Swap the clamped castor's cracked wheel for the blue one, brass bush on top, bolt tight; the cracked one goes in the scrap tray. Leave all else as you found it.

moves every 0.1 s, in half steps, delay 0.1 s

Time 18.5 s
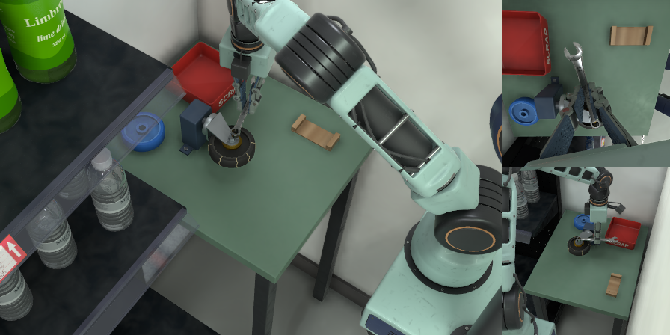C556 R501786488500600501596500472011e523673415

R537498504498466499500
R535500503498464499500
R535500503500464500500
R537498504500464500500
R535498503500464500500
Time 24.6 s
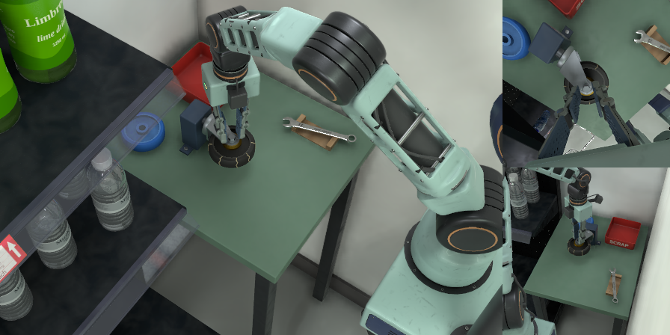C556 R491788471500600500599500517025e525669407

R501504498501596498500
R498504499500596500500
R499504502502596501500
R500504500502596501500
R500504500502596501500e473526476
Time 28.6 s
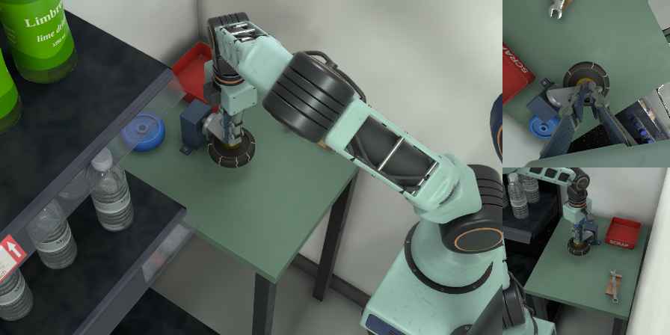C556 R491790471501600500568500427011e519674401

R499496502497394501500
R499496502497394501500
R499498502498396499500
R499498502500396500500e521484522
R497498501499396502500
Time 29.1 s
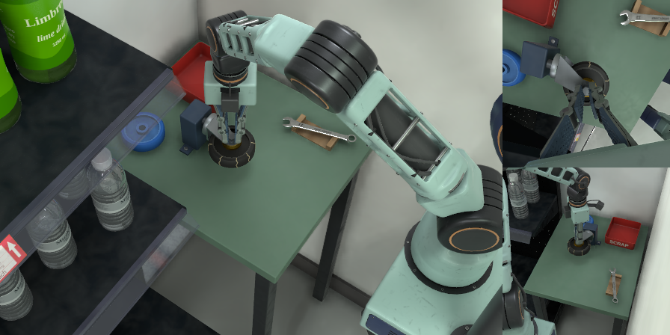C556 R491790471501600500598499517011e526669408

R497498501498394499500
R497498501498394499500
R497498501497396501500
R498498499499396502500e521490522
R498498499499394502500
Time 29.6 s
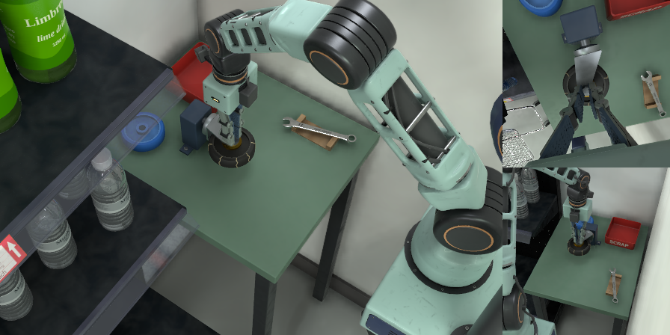C556 R492790471501600500540500592011e532665415

R498498499498394499500
R498498499498396499500
R498498499497396501500
R498498499497396501500
R498498499497396501500e518496518
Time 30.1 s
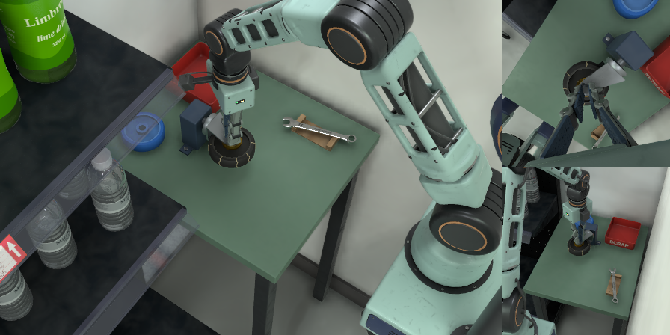C556 R492789471501600500445500583011e538663422

R496498498497396501500
R496498498500396500500
R496498498499394502500
R496498498497394501500
R496498498497396501500
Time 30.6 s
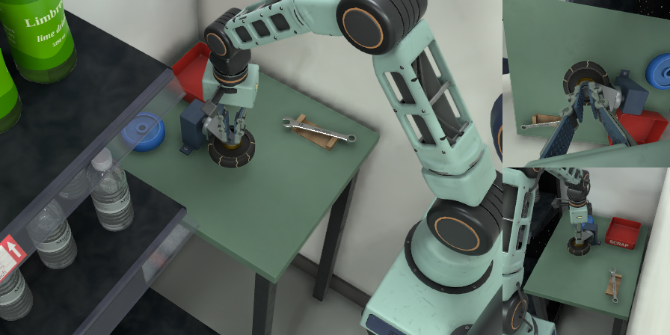C556 R492789471500600500400500500011e543663428

R496498498497396501500
R496498498499402502500
R497498497499408502500e538504544
R496498498499436502500e538506545
R496496498497472501500
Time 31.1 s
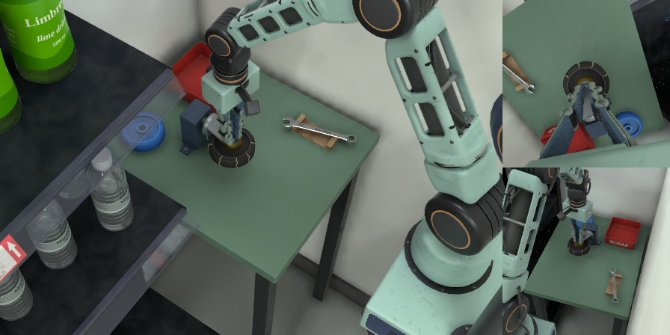C556 R492789471501600501438501421011e550664437

hold
hold
R500500500500500500500
hold
hold
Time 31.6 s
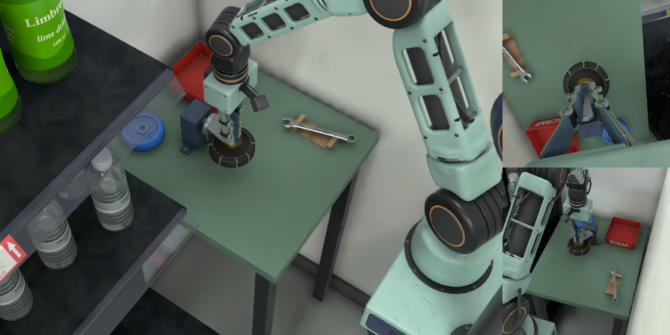C556 R492789471501600500445501417011e551664438

hold
R500500500500500500500
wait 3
R500500500500500500510
R500500500500500500509
hold
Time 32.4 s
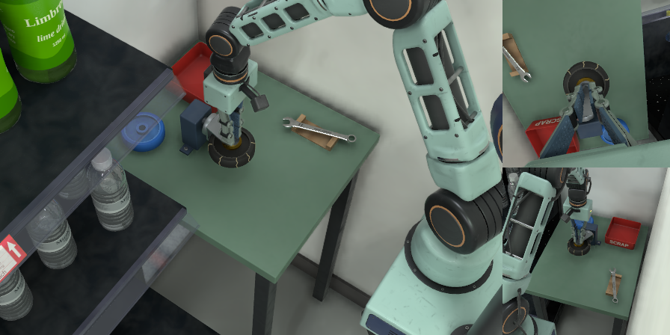C556 R492789471501600500445500417018e551664438

hold
R500500500500504500500
R498500499500540500500e502500501
R498498499500584500500
R498498499500606500500
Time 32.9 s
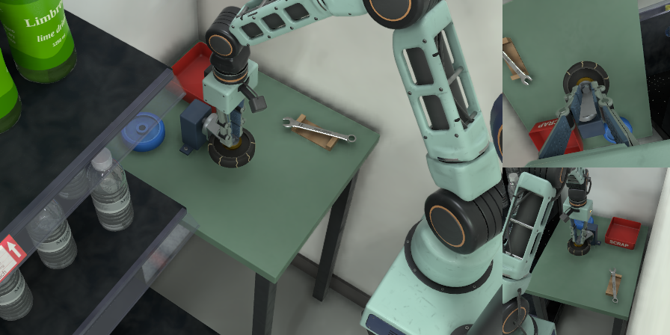C556 R491789471501600500428500431021e550664437

R498498499502610501500
R500500500502612501500
R501500498500610500500
R501500498500610500500
R500500500500612500500
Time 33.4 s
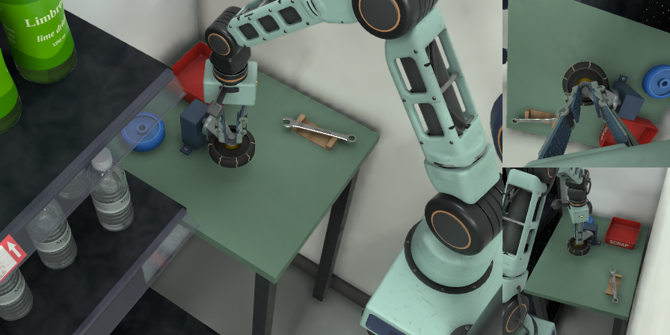C556 R491789471500600500404500527021e545663431

R502500501500610500500
R502500501501610498500
R500500500501610498500
R498500499500610500500
R500500500500610500500
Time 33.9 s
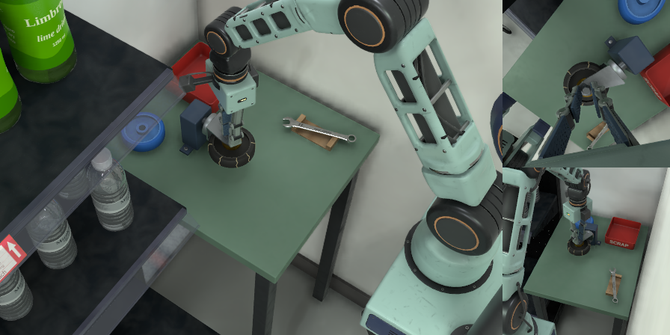C556 R491789471500600500475500597021e540663425

R502500501500612500500
R500500500503612499500
R500500500501610498500
R500500500500610500500
R499500502502610501500e475508471
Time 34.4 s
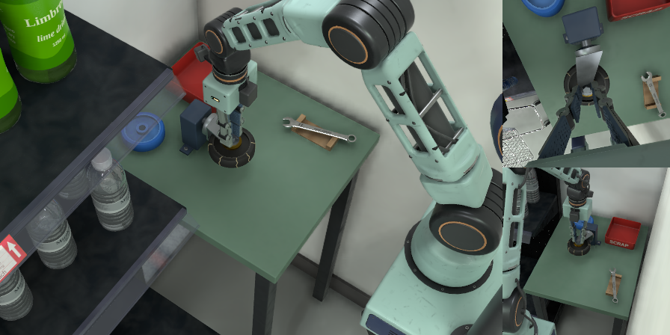C556 R491789471500600500571500570021e535664418

R500500500502610501500
R501500498500610500500
R502500501500610500500
R500500500502610501500
R500502500503610499500
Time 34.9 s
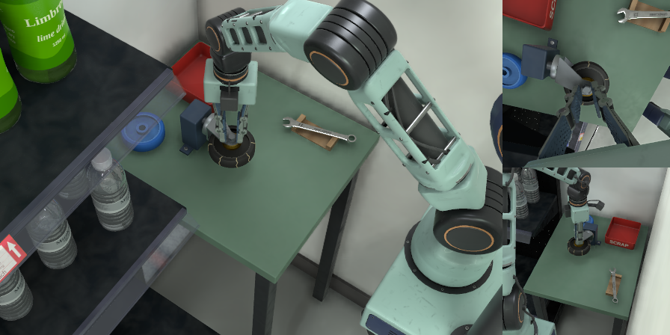C556 R491789471500600500596500473021e528667411

R500500500500610500500
R500500500500610500500e471520471
R500500500500610500500
R500502500502610501500
R502500501502612501500
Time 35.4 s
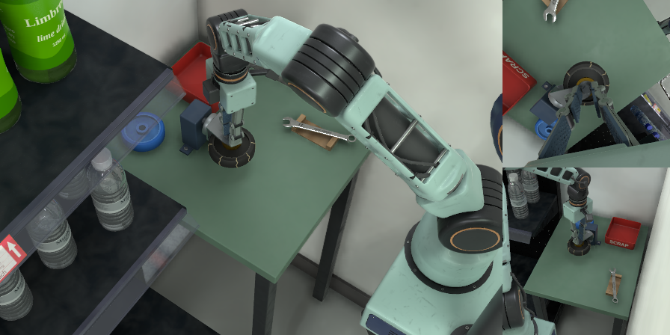C556 R491789471500600500525500403021e521672403

R502500501500610500500
R500500500500608500500
R498500499501574498500
R500500500501528498500
hold
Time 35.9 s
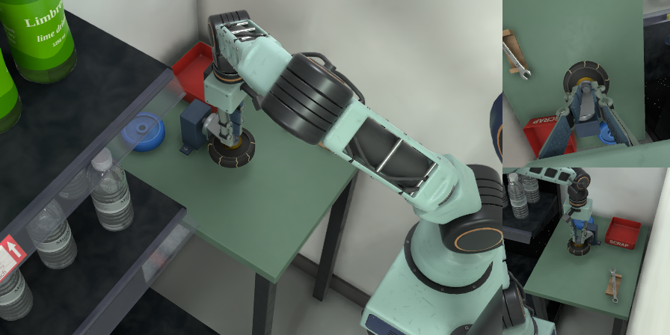C556 R491789470500600500443500418021e516677398

R500500500
R500500500500500500488
R500500500
R500500500
R500500500500500500495
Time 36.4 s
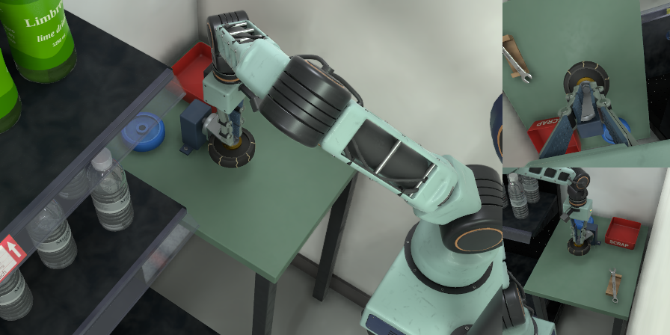C556 R491789471501600500443500418012e516677398

hold
R500500500500500500495
R500500500500482500500
R500500500499438502500e513486512
R500500500497404501504
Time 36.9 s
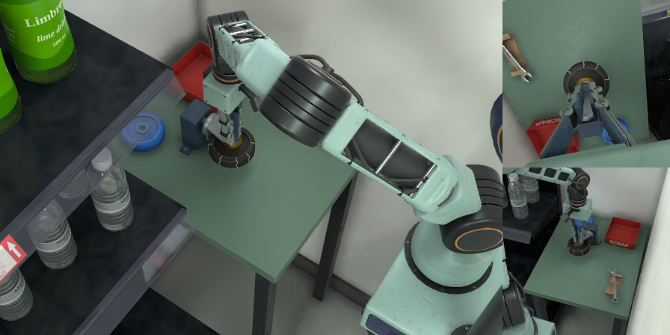C556 R491789471501600500453501412011e517676399

R500500500498390499500
R500500500498390499500
R500500500497390501500
R500500500497388501500
R500500500498388499500
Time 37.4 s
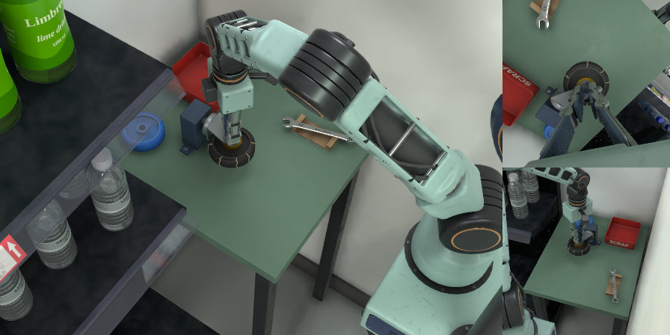C556 R491789471500600500551500414011e525669407

R500500500498390499500
R499500502498390499500
R499500502497388501500
R499500502497390501500e521490523
R497500501498390499500
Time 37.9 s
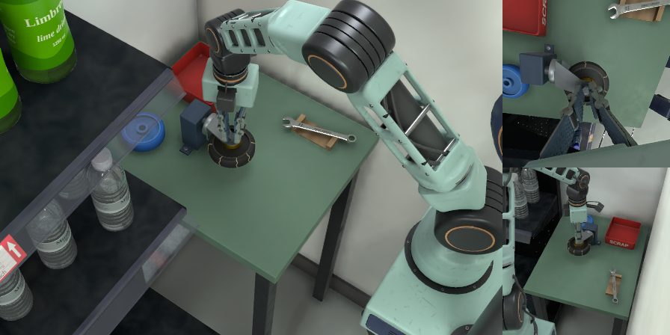C556 R491789471500600500600500501011e531665414

R497500501500390500500
R497500501500388500500
R497500501498388499500
R497500501497388501500
R497500501497390501500
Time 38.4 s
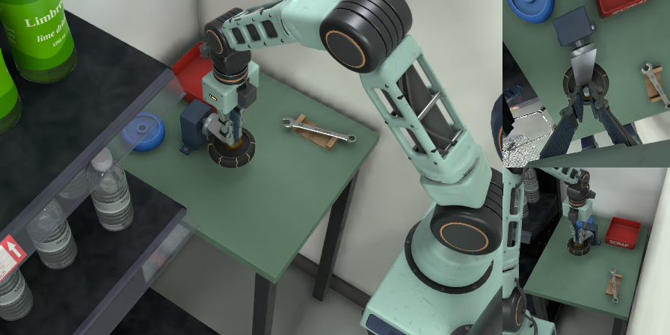C556 R492789471501600500549499587011e537663421

R497500501499390502500
R496500498499390502500
R496500498500388500500
R496500498498388499500
R496500498497390501500e515500521
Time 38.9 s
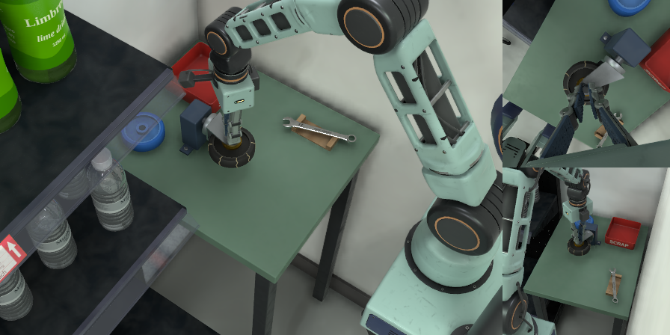C556 R492789471501600501449500586011e543663428

R496500498497388501500
R496500498497390501500
R496500498497390501500
R496500498499390502500
R496500498499388502500
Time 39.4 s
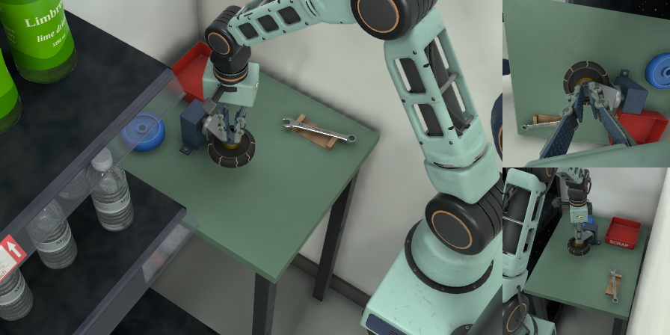C556 R492789471501600500400501500011e548663434

R496500498498388499500
R496500498498390499500
R496500498499408502500e527508530
R496500498499450502500
hold
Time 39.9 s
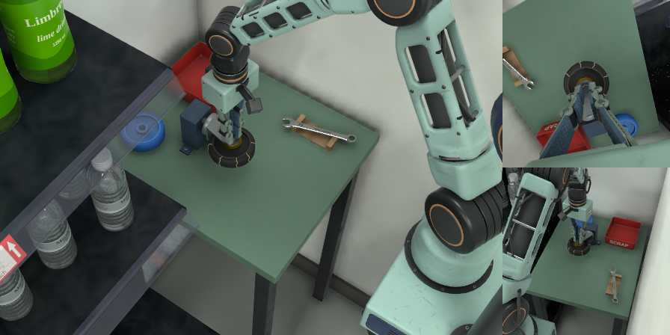C556 R492789471501600501441501419011e553665441

hold
R500500500500500500500
hold
hold
hold
R500500500500502500510
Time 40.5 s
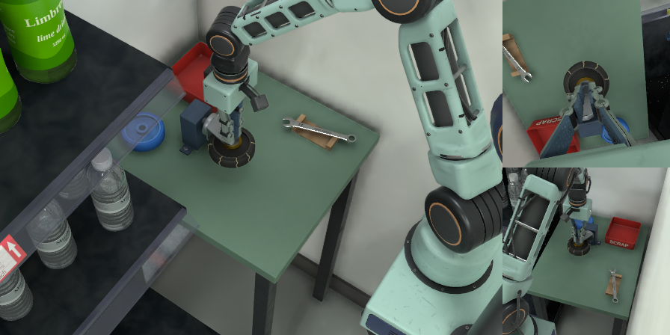C556 R492789471501600501444501417011e554665441

R500500500500500500509
R500500500500500500500
hold
hold
R499500497499530502500e504502506
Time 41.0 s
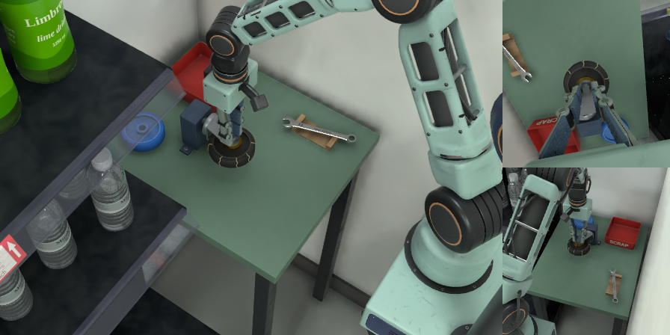C556 R492789471501600501443501418021e554665441

R499500497499574502500
R498500499500602500500
R498500499500610500500
R500500500500612500500
R502500501500610500500
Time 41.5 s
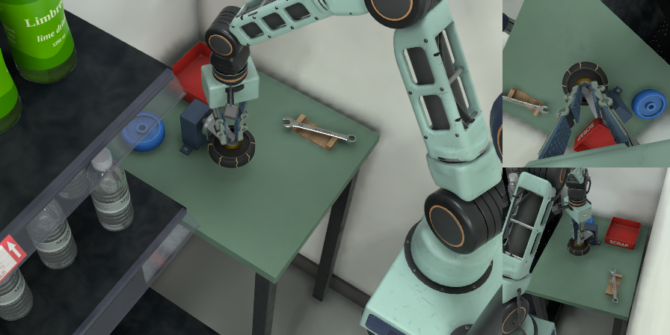C556 R491789471500600500400500492021e550663436

R500500500500610500500
R498500499500612500500
R500500500501612498500
R500500500501610498500
R500500500500610500500
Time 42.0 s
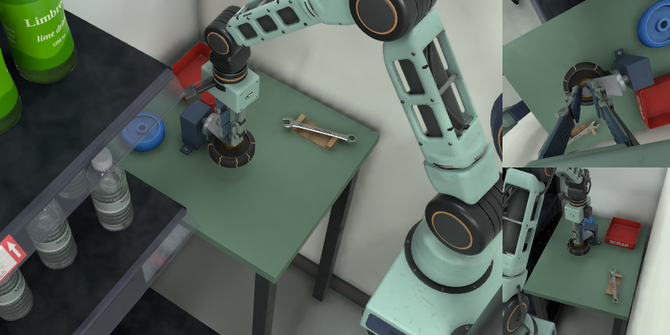C556 R491789471500600500443500582021e545663430

R500500500502610501500
R502500501500610500500
R500500500500612500500
R500500500501610498500
R500500500501610498500
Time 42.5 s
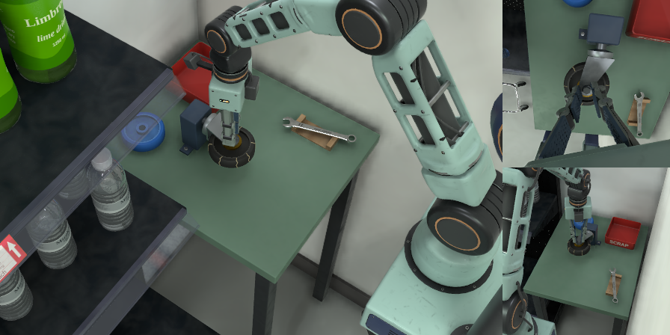C556 R491789471500600500543500590021e540663424

R500500500502610501500
R502500501502610501500
R500500500500610500500
R500502500500612500500
R500500500500610500500
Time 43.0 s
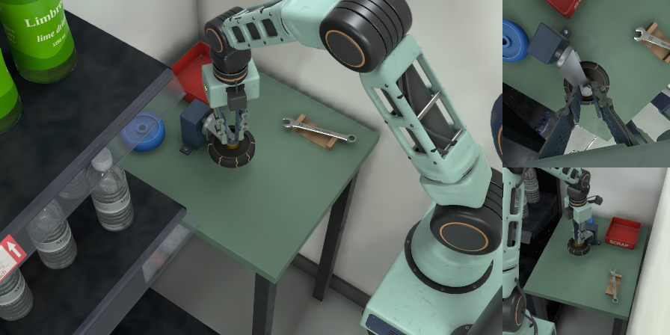C556 R491789471500600500600500508021e534664417

R500500500500610500500
R500500500503610499500
R500500500503610499500
R500500500500610500500e472516469
R502500501500612500500
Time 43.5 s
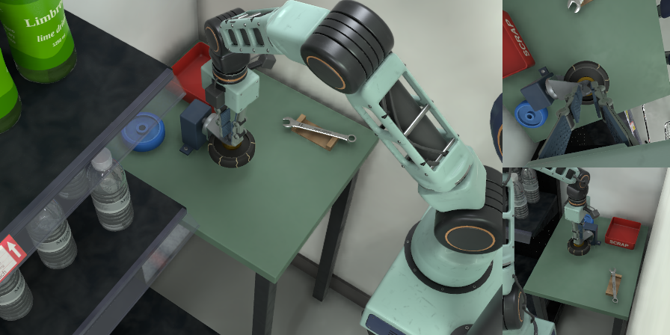C556 R491789471500600500557500418021e528667410

R500500500502612501500
R500500500502610501500
R500502500500610500500
R500502500501608498500e467528469
R500500500501580498500
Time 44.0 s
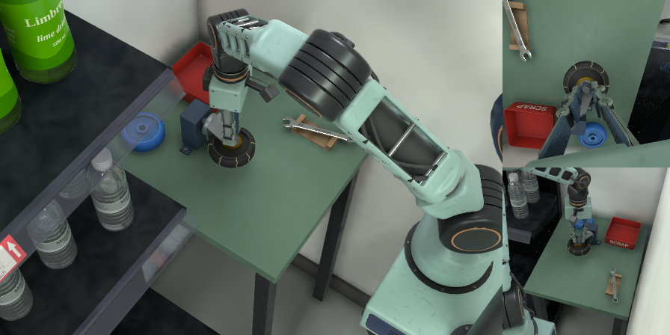C556 R491789471500600500457500410021e520673402

R500500500502536501500
hold
R500500500500500500500
hold
R500500500500500500488
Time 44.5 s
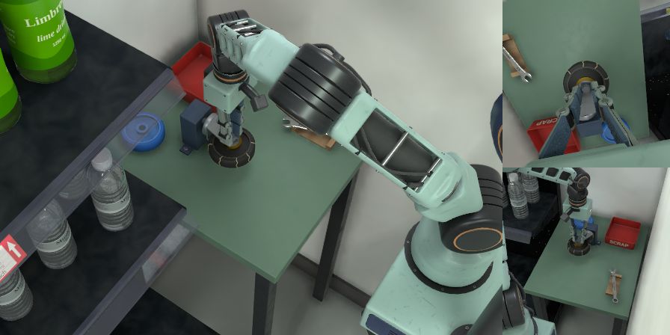C556 R491789471500600500443500418021e519674401

hold
hold
hold
R500500500500500500495
R500500500500500500495
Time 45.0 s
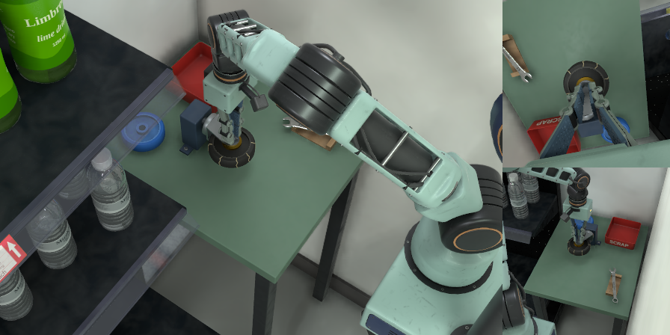C556 R491789471500600500443500418011e519674401

hold
R500500500500470500500e501498503
R500500500498426499504
R500500500498398499500
R500500500498390499500
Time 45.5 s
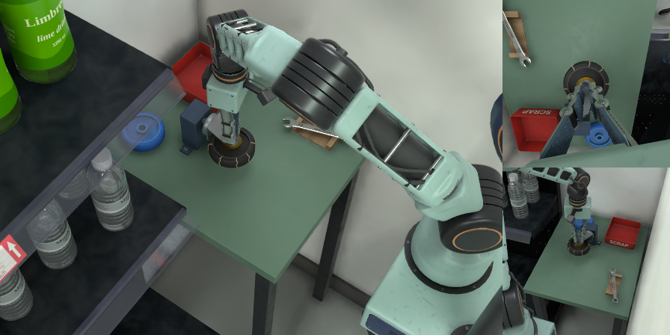C556 R491789471500600500486500401011e521671403

R500500500500388500500
R500500500498390499500
R500500500498390499500
R500500500498390499500
R499500502497390501500
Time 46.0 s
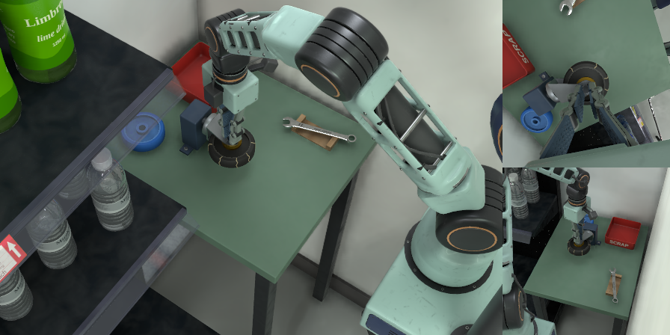C556 R491789470501600501579500439011e529666411

R499500502497390501500
R499500502498390499500
R497500501500390500500
R497500501498388499500
R497500501498390499500
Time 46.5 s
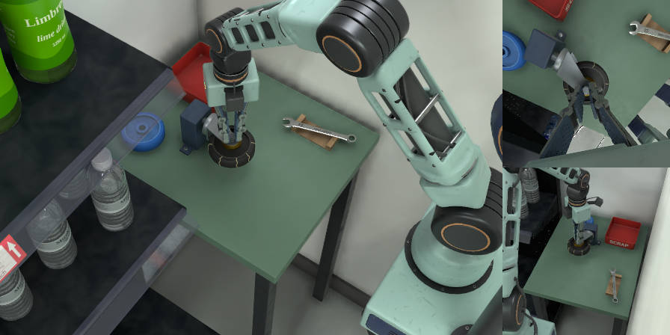C556 R492789470501600500593499538011e535664418

R497500501497390501500e518496520
R497500501499388502500
R496500500499390502500
R496500500497388501500
R496500500498390499500
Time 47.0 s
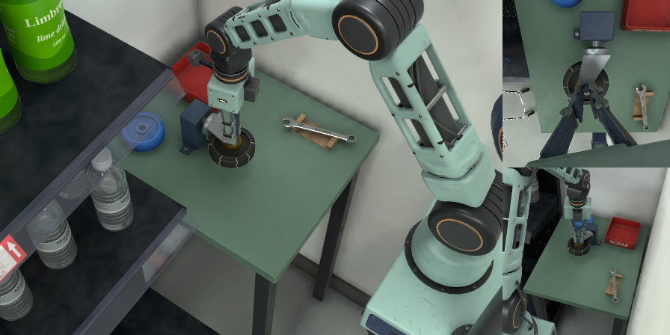C556 R492789471501600500514500599011e540663425

R496500500499388502500
R496500498499390502500
R496500498499388502500
R496500498497390501500
R494500498497390501500
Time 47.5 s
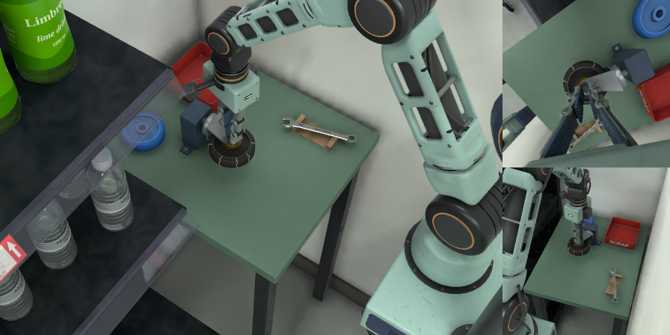C556 R492788471501600500421500561011e546663431

R494500498498390499500
R496500498500388500500
R496500498497388501500
R497500497497388501500
R497500497497390501500e517506522
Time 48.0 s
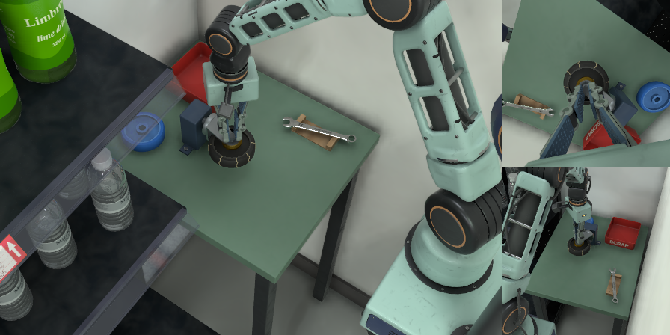C556 R492788471501600501407501462011e552664438

R497500497497390501500
R497500497497418501500e520508525
R496500498499462502500
hold
hold
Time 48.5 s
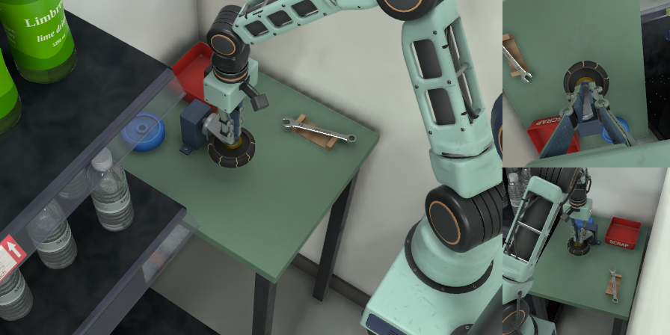C556 R492788471500600501444501417011e555665442

R500500500500500500500
hold
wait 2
R500500500500502500510
R500500500500500500509
R500500500500500500500
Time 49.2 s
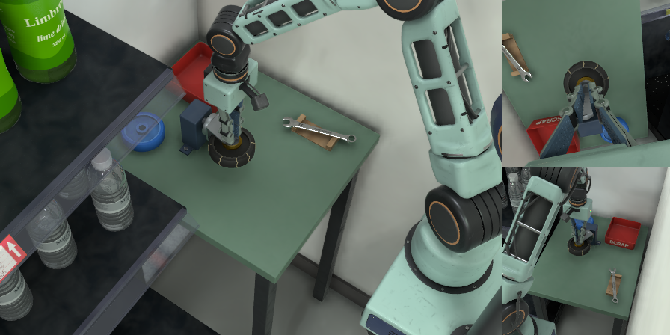C556 R492788471500600501444501417017e555665442

hold
R500500500500506500500
R499500497500544500500
R499500497500586500500
R499500497500606500500
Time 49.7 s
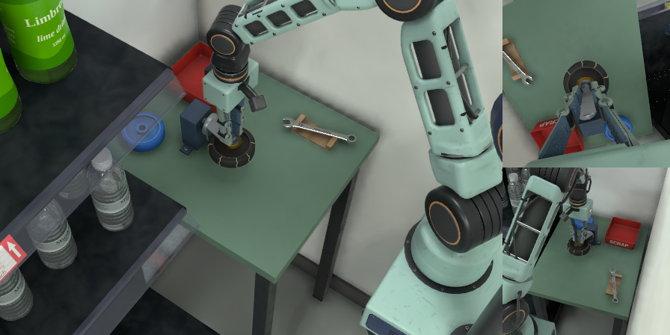C556 R491788471500600501426501432021e553664440

R500500500500610500500
R500500500500612500500
R500500500500610500500
R500500500500610500500
R500500500500612500500
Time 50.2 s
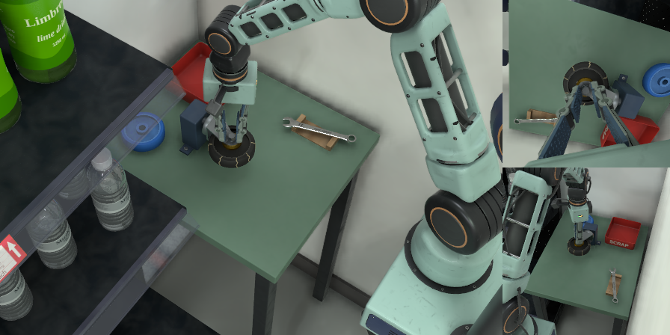C556 R491788471500600500404500529021e548663433

R500500500500612500500
R500500500501610498500
R500500500501610498500
R500502500502610501500
R502500501502610501500
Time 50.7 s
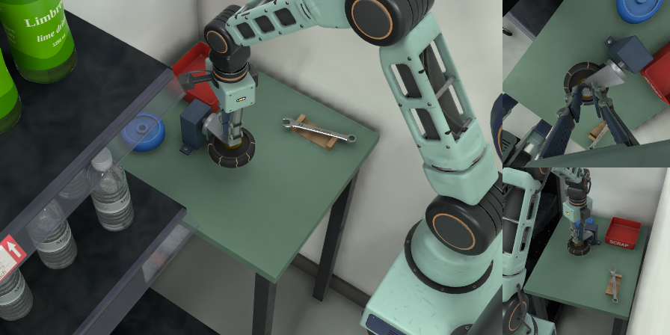C556 R491788471500600500477500597021e543662427

R502500501500610500500
R500500500500612500500
R500502500501612498500
R501500498501610498500
R500500500500610500500e475506471
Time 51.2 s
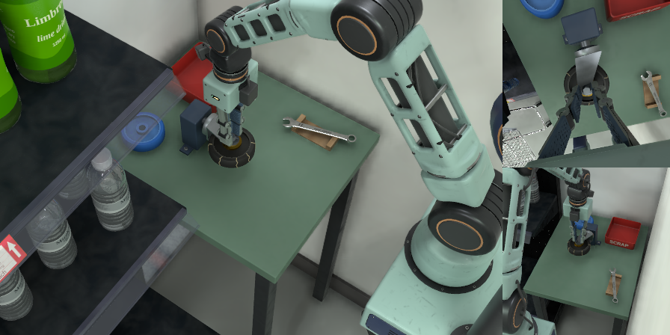C556 R491789471501600500573500568021e537663421

R500500500502610501500
R500500500502610501500
R500500500500612500500
R500500500500610500500
R500500500502610501500
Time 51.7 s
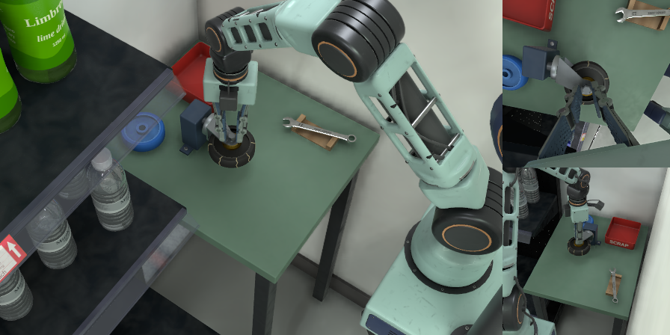C556 R491788471500600500596500471021e531665413

R500500500502612501500
R502500501500610500500
R500500500500610500500
R500502500501610498500
R500502500501610498500
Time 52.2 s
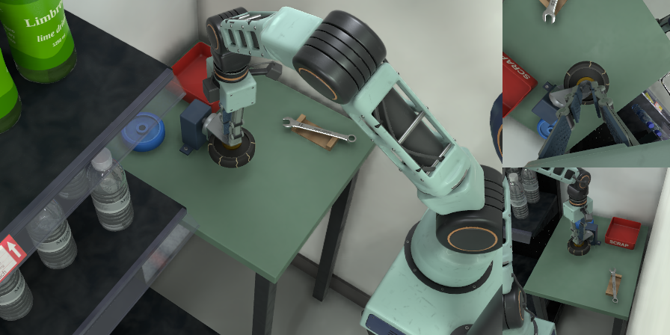C556 R491788471500600500523500403021e524669406

R499500502502610501500
R500498500502606501500
R500500500500568500500
R500502500500526500500
hold
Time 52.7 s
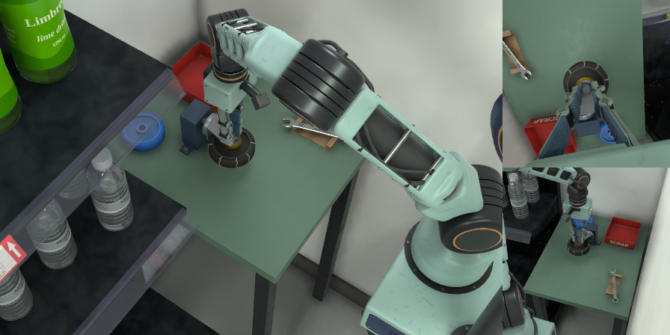C556 R491789471500600500444500417021e520673401

hold
R500500500500500500488
R500500500
hold
R500500500500498500495
